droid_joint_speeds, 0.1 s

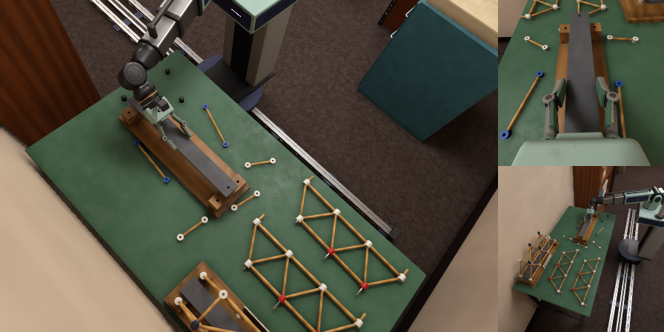R joints -18 83 85 85 57 -71 94, 648 379 96, 0 84 -55, 100 0 0, 51. Torso joints 627. Base. Camera 908 766 1012, -35 -18 -92, -68 72 12

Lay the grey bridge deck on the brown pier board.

[0.00, 0.00, 0.000, 0.000, 0.00, 0.00, 0.00, 0.57, 0.000, 0.000, 0.000, 0.00]
